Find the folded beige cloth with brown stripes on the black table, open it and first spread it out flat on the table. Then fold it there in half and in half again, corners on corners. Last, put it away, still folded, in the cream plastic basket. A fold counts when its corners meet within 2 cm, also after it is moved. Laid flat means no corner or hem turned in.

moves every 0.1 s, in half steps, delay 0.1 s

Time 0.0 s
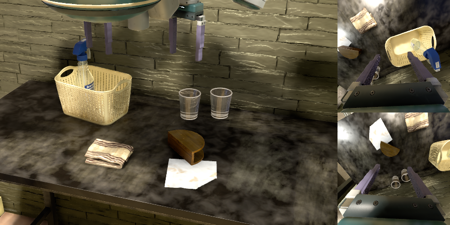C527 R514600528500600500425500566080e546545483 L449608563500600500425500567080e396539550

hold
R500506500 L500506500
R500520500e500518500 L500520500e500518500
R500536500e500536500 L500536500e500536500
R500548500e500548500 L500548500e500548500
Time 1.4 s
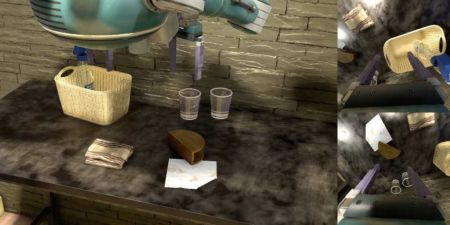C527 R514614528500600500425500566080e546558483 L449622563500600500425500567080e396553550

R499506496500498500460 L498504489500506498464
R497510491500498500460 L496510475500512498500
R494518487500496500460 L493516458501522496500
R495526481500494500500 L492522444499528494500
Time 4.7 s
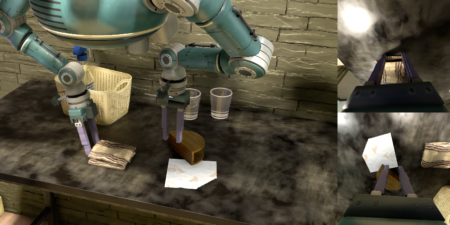C527 R506650501500600500408500540028e546577465 L449670518520598494529500596044e395576529

L554498483
L551500485
L545500488
L536500490
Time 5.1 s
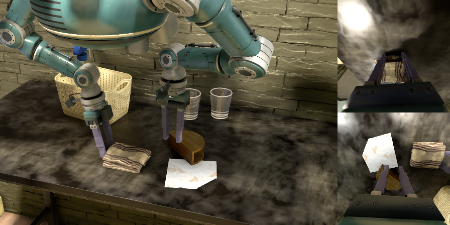C527 R506650501500600500408500540028e546577465 L460670515520598494529500596044e401583526

L521500494
hold
hold
hold
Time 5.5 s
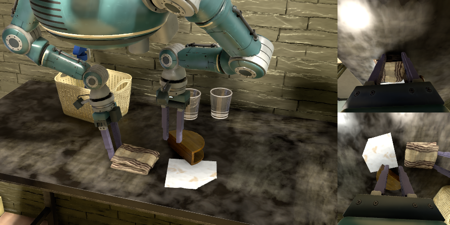C527 R506650501500600500408500540028e546577465 L465670513520598494529500596044e405586524

R496502499 L486490501
R490502500 L473482503500498500490
R482504501500498500500 L465478504498488502490
R476506500 L465480502496478501488
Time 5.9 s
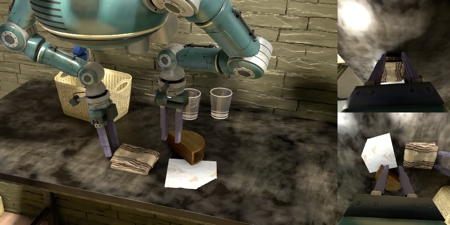C527 R504651501500600500408500540028e546577465 L462668514520598494528500596044e402584525

R472508497502498498500 L469486501493470503500
R470508499502498498500e481506513 L472490497493466503500
R470508499502496498500 L478492496493464503500
R469508501 L478492496493464503500
